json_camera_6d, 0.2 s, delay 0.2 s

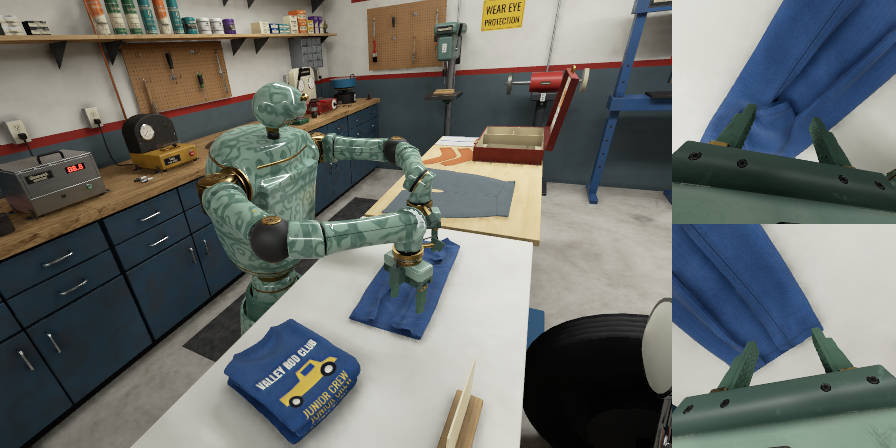R 174 186 833, 8 88 47, 61 32 -72, 70. L 247 71 1004, 11 89 44, -99 7 10, 70. Base. Camera 631, -8 -89 -45
{"right": {"position": [0.174, 0.186, 0.833], "rotation": [0.786, -0.347, 0.511, 0.612, 0.325, -0.721], "gripper": 0.070}, "left": {"position": [0.247, 0.071, 1.004], "rotation": [-0.059, 0.447, -0.893, -0.992, 0.071, 0.101], "gripper": 0.070}, "base": [0.000, 0.000, 0.000]}

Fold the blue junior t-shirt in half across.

{"right": {"position": [0.179, 0.195, 0.828], "rotation": [0.929, -0.246, 0.275, 0.358, 0.418, -0.835], "gripper": 0.070}, "left": {"position": [0.196, 0.082, 0.999], "rotation": [0.208, 0.411, -0.888, -0.972, 0.191, -0.139], "gripper": 0.070}, "base": [0.000, 0.000, 0.000]}
